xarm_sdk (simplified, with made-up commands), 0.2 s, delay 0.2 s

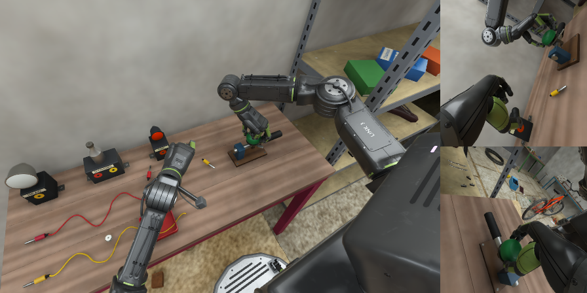R 498 -183 107, 0 0 -100, -83 -56 1, 48, tips 15 15 124, 24 78 125, 6 79 125, -10 42 56, -22 42 51. L 530 88 128, 61 -17 -77, -43 75 -51, 16, tips 17 -25 107, 17 -69 108, 6 -43 75, -10 -40 66, -21 -39 59. Base. Camera 108 217 737, 51 -33 -79, -51 -86 2
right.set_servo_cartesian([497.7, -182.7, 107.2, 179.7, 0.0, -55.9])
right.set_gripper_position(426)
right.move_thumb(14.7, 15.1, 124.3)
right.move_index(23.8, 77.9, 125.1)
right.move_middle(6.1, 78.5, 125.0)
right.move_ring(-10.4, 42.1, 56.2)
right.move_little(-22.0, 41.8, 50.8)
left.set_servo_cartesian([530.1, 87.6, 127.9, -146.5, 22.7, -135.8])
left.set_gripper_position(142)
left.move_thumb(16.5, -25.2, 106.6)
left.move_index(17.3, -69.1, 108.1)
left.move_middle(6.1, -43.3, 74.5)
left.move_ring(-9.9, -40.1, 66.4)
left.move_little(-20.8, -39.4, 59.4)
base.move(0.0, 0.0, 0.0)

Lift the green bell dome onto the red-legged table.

right.set_servo_cartesian([498.6, -182.1, 113.0, 179.8, 0.1, -56.3])
right.set_gripper_position(294)
right.move_thumb(15.9, 37.1, 120.3)
right.move_index(22.5, 67.5, 123.4)
right.move_middle(5.8, 67.9, 122.3)
right.move_ring(-10.6, 42.3, 56.1)
right.move_little(-21.6, 41.8, 50.6)
left.set_servo_cartesian([530.1, 87.3, 127.9, -146.6, 22.7, -135.8])
left.move_thumb(16.6, -25.1, 106.6)
left.move_index(17.0, -69.6, 107.6)
left.move_middle(6.1, -43.4, 74.9)
left.move_ring(-10.0, -40.1, 66.6)
left.move_little(-20.5, -39.5, 59.4)
base.move(-0.1, 0.0, 0.0)
